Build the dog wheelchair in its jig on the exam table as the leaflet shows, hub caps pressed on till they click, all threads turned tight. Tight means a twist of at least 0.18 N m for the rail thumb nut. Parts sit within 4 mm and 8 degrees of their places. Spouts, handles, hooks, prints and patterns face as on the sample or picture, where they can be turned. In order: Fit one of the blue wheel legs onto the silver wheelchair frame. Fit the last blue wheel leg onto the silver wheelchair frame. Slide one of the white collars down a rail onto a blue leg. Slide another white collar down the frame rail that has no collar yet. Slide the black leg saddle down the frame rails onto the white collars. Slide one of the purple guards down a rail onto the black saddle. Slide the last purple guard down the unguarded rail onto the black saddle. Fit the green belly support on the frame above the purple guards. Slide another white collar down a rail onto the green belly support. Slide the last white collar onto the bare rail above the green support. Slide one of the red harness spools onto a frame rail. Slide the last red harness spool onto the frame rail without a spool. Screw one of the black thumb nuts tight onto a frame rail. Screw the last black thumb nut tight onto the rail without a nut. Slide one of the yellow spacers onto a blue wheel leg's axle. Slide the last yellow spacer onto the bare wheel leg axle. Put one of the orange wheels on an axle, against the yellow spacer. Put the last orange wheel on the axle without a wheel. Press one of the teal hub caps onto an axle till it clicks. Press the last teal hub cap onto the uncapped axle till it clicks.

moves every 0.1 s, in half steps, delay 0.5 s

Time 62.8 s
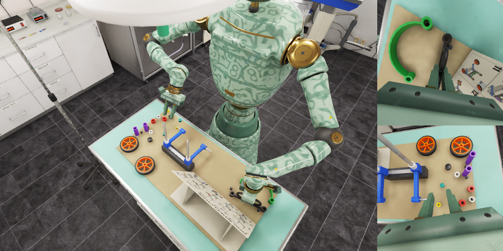C552 R472710433470585457416499554030e450658518 L561732333507600496453500412009e623662363

R401506496481500512500 L441446544503514491500
R422506499486500510500 L431442553503516492500
R447504500491500507500 L428440557502516494500
R473500498494500504500 L427440558502514494500
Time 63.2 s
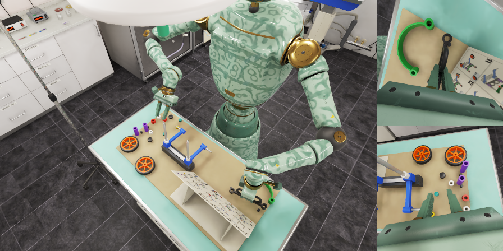C552 R460712432467581451416499555033e450655523 L559724335508600496451500413009e623659361

L429440559502512494500
L428442561501510496500
L428444561503508499500
L428444561502508501500e423470506
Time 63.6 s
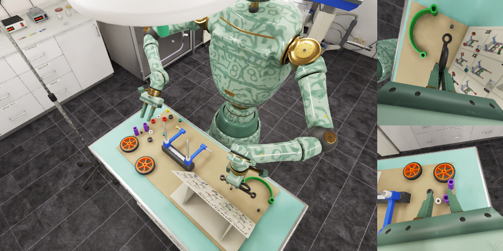C552 R441714431461572442416499555033e450652530 L547712344513599496442504419009e613657358

L428444561501506503500
L429442559499504502500
L430438557499504504500
L430436557500504506500
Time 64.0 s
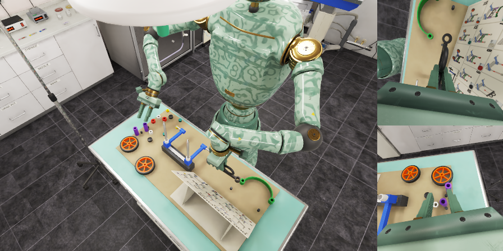C552 R439714431461571441416499555033e450652531 L531700357515599495435507424009e597651356

L428436557500502506500e428460527
L423440553499502508500
L420446549497500508500
L425458542497498509500
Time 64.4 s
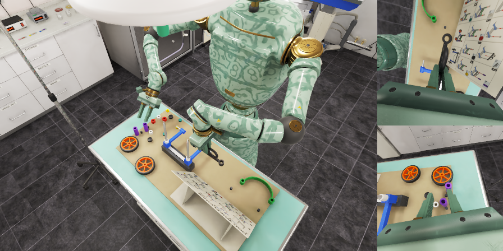C552 R439714431461571441416499555033e450652531 L515688369514599495432506427009e580643358

L432472534497498509500
L449492524
L465508513498500506500
L485512505
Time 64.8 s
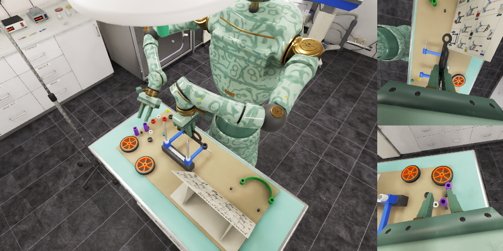C552 R439714431461571441416499555033e450652531 L499675380509599494431502428009e565634364

L497506501
hold
L500500500
L500500500
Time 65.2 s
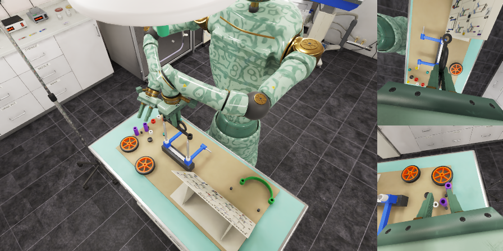C552 R439714431461571441416499555033e450652531 L486671387505600492432498427009e553629373

hold
L502502501
L502516501502498501500
L503530499e500532504
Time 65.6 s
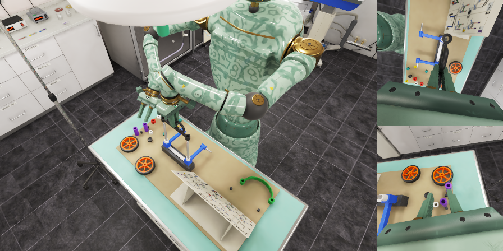C552 R439714431461571441416499555033e450652531 L485672388504600492432496427009e552631374

L501536498e500534506
L500532500
L502518501
hold
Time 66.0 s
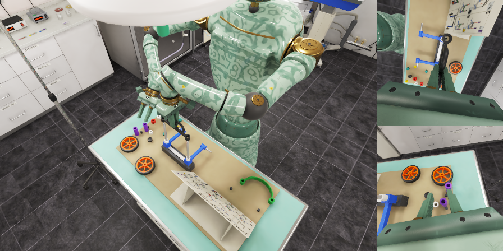C552 R439714431461571441416499555033e450652531 L485673388504600492432497427009e552631374

hold
hold
L500522500
L500550500
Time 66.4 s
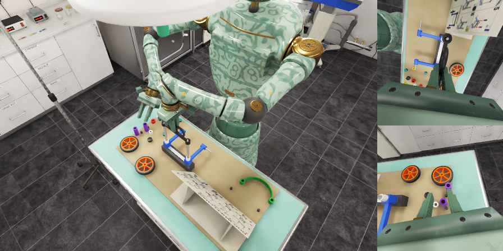C552 R439714431461571441416499555033e450652531 L485680387504600493432497427009e552637375

L500576500
L500588500
L500584500500500500500
L500570500
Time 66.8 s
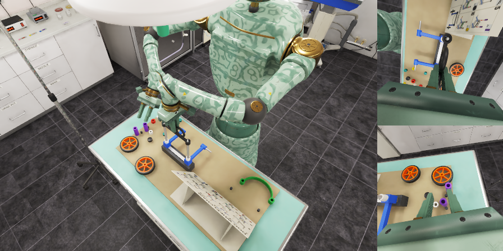C552 R439714431461571441416499555033e450652531 L485681387503600492432497427009e553638375

L500552500
L500538500
L500520500
hold
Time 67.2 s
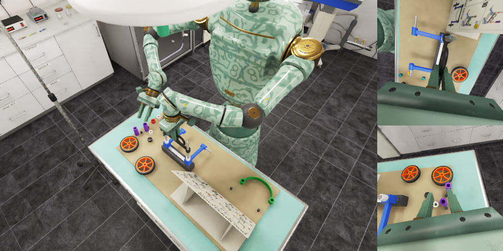C552 R439714431461571441416499555033e450652531 L485697387504600493432497427009e554647377

hold
L502500501500500500510
hold
hold
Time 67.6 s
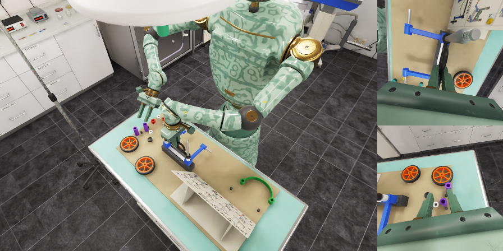C552 R439714431461571441416499555033e450652531 L485708387504600493432498427009e554654380

hold
hold
hold
R500514500 L499472502
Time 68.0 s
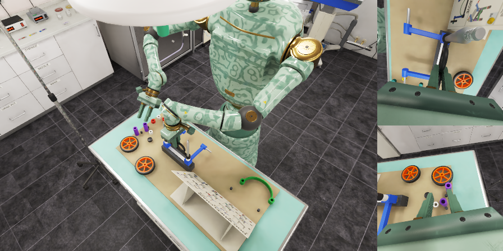C552 R439714431461571441416499555033e450652531 L485708387504600493432497427019e554654381

R500526500 L499448504
R500532500 L502440505
R502530501 L511448506
R501520503 L530464507502500501500
R501510503 L551480506504500501506
L576496496504498501500e565516451
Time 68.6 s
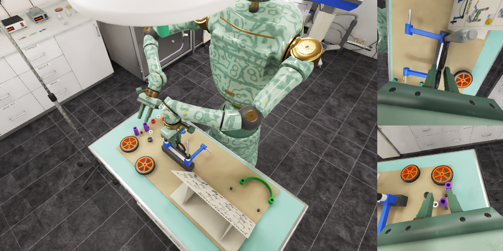C552 R439716431461571441416499555033e450652531 L485705387504600493432497427019e554653380

L595508484504498501500e585522448
L602518467506498502500e600524449
L600526454e606524456
L596532448504498500500e604526468
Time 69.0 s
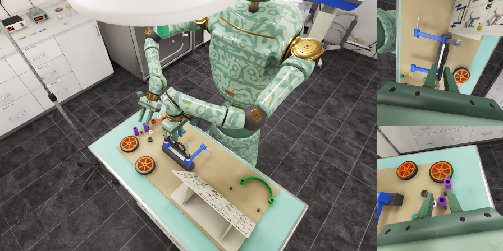C552 R439721431461570441416499555033e451655530 L489695388503600493432497427019e556648376

L594534447504498500500e605524477
L596538448e608522485
L598540453502498501500e609520493
L598538460502498501500
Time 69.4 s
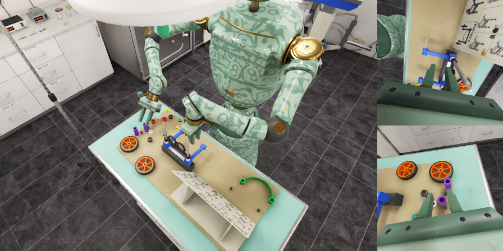C552 R439721431461570441416499555033e451655530 L508697384501600496433497426025e573652365

L599536464
L602536467503498499500
L604532468
L605530469500498500500
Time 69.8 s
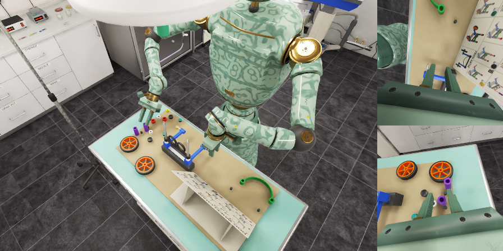C552 R439721431461571441416499555033e451655530 L528705372500600498434499425025e595657360

L603528470
L602528472498498499500
L598526472498496499500
L579522476
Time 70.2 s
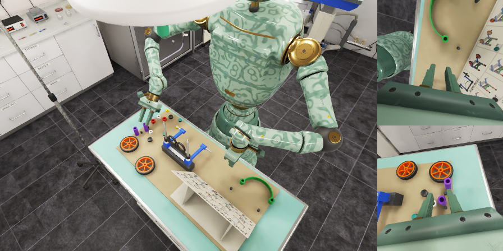C552 R439721431461571441416499555033e451655530 L549713365500600500435500424025e619659360

L555514484
L529508491
hold
hold
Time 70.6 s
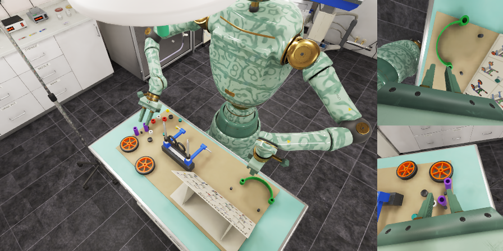C552 R439721431461570441416499555033e451655530 L572719358500600499436500423025e640652364

hold
R501512498
R501526498
R502532501
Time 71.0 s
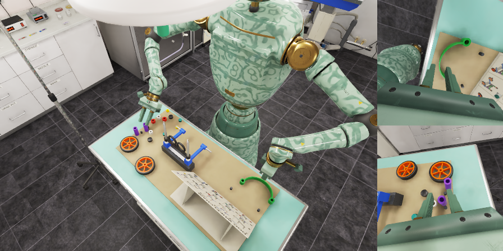C552 R439721431461571441416499555033e451655530 L581722355500600499436500423025e650645366

R499528502 L500498500
R499518502
R500508500
hold
hold
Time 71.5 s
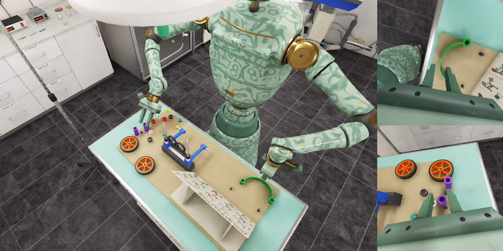C552 R439724430461571441416499555033e452657529 L581722355500600499437500423025e649645366

R500498500500500500467
hold
hold
hold
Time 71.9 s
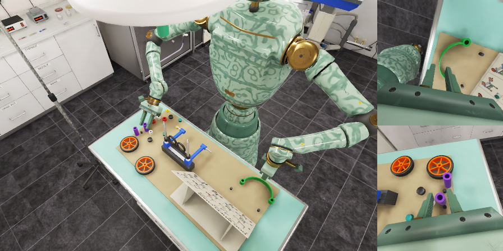C552 R439728431461570441416499555033e453659528 L581722355500600499437500423025e649645366

hold
hold
R502478501
R505456498
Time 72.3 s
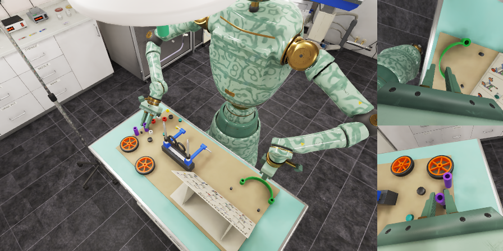C552 R439728430461571441416499555020e453659528 L581722355500600499437500423025e649645366

R516446491
R530446483
R547440471
R564434460
R570430455499500502500e494506447
R570430455
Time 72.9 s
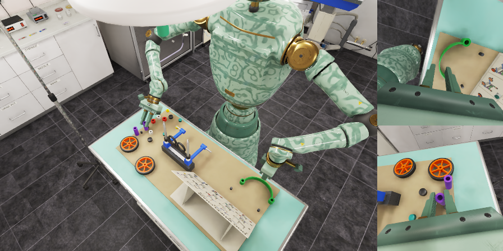C552 R439724430461570441416499555020e452657529 L581722355500600499437500423025e649645366

R570430454
R573430452
R571430452
R569430451
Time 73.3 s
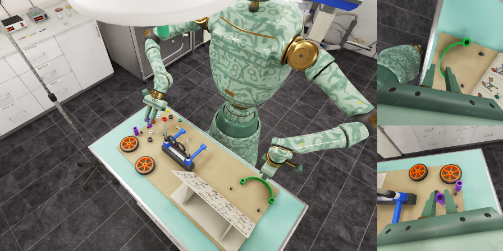C552 R449711424461570441416499555020e451656524 L581722355501600499437500423025e649645366

R567432446
R565434441499500502500
R563438434
R559442428
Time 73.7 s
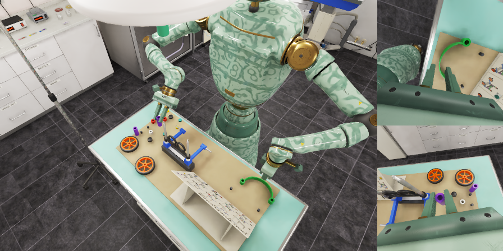C552 R464696414460570441416498555020e450658510 L581722355501600499437500423025e649645366

R554446422498500499500
R551452419
R547462424
R539472434497498501500
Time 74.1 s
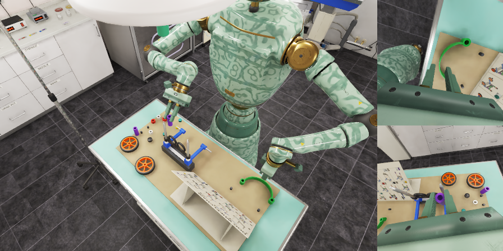C552 R478682402460570441416498555020e454659489 L581722355501600499437500423025e649645366

R528490453
R517504470
R507510486
R501506496
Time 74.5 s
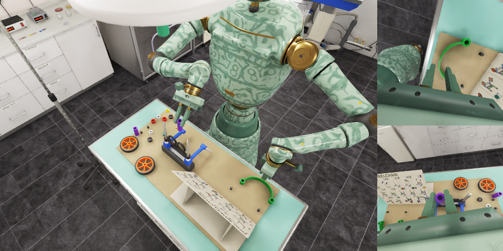C552 R490670386459569440416498555020e463654467 L581722355501600499437500423025e649645366

hold
hold
hold
R497520501
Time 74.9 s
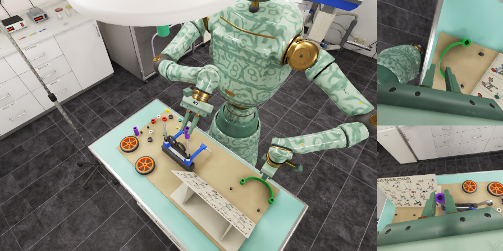C552 R496668375459568440416498554020e470651458 L581722355500600499437500423025e649645366

R497540501
R497550501
R500554500
R500570500
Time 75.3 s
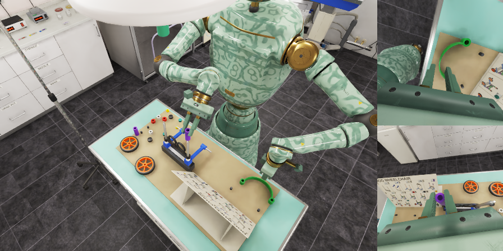C552 R496669374459568439416498554020e471651458 L581722355500600499437500423025e649645366

R500582500
R500580500
R500572500
R499554502
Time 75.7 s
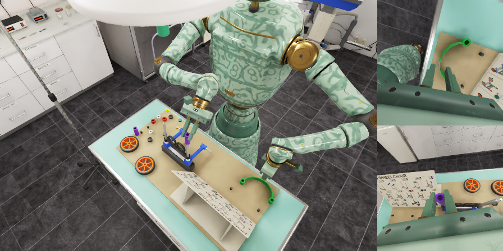C552 R496677374459568439416498554020e471654459 L581722355500600499437500423025e649645366

R499540502
R500520500
hold
hold
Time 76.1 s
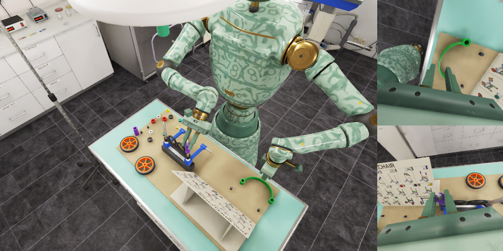C552 R496693374459568439416498554020e472660462 L581722355500600499437500423025e649645366

R499500502
R499500502500502500510
R499500502500502500506
hold
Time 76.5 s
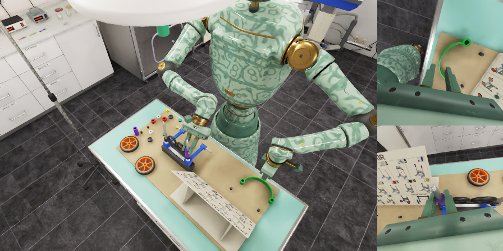C552 R496701374459568439416498554020e473663464 L581722355500600499437500423025e649645366

hold
hold
hold
R508484512
R518468526
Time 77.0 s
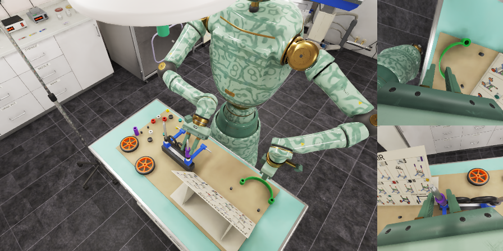C552 R496701374459568439416498555026e473663464 L581722355500600499437500423025e649645366

R520462537501500498500
R517462540501500496500
R504458542500502494500
R486452544501502492507
R462444546501502492500
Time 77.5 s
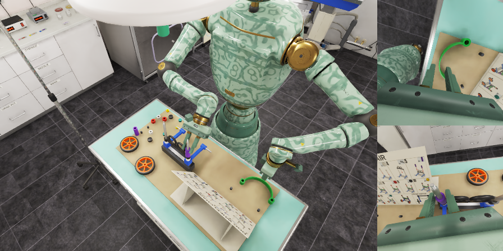C552 R497699375459568439416498555026e473663464 L581722355500600499437500423025e649645366

R439438544501502492500
R421442541502502494500
R413450538501502496500
R407462538
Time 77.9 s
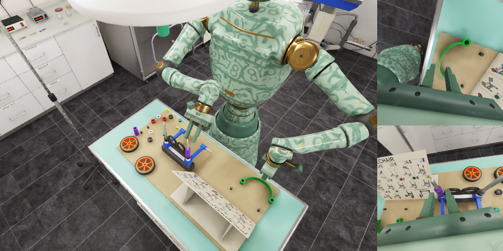C552 R499690384461570440417501555026e471664467 L581722355500600499437500423025e649645366

R403476539501502498500
R402498540
R403518543500500500500
R411538544
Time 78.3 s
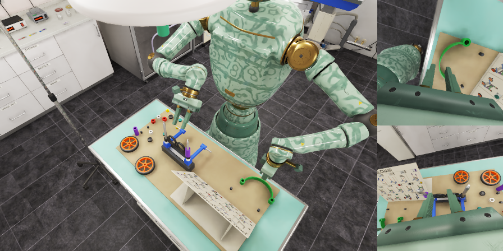C552 R486678393464572441417505556033e461659476 L581722355500600499437500423025e649645366

R418552544499500502500
R425564542500500504500
R429570542500498504500
R435574542500498504500
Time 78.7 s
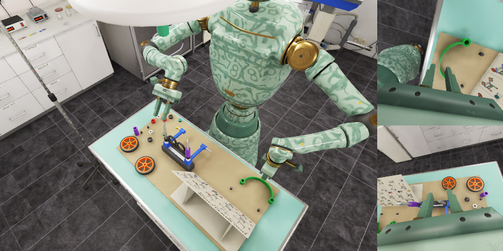C552 R465676401465573442418506557033e451654492 L581722355500600499437500423025e649645366

R439576539500500504500
R439580537500500506500
R442580536500498506500
R449574534500498506500
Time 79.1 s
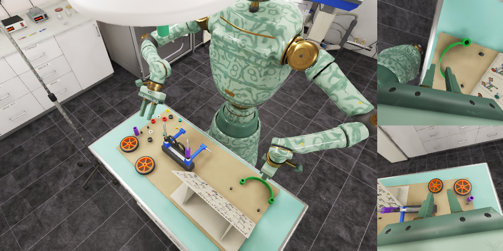C552 R448688410464573442417504556033e449655510 L581722355500600499437500423025e649645366

R458564527498500506500
R474558518499500504500
R488550508
R497530503
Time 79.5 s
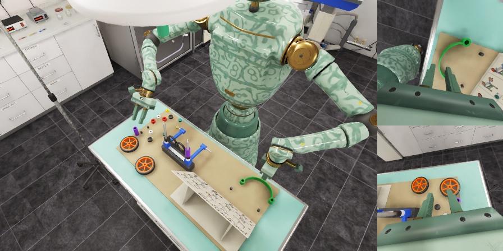C552 R435705419462572442417501555033e450656521 L581722355500600499437500423025e649645366

R499514502
hold
hold
hold
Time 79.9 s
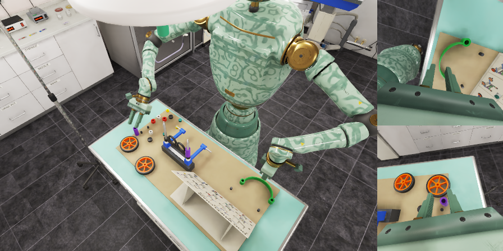C552 R427718424461570441416499555033e452659526 L581722355500600499437500423025e649645366

hold
hold
R503498499
hold
R500498500
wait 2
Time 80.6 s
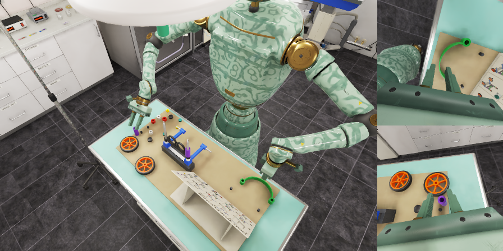C552 R427721424460570441416499555033e453661525 L581722355500600499437500423025e649645366

R500512500
R499526502
R501532503
R501528503
R502520501
R500508500
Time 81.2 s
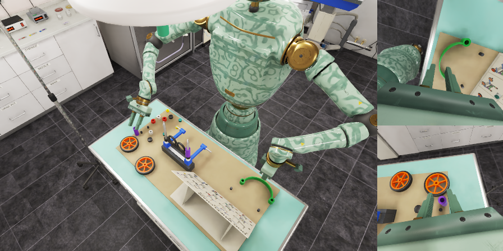C552 R427721424460570441416499555033e453661525 L581722355500600499437500423025e649645366

R500502500
hold
R500500500500500500467
R500498500
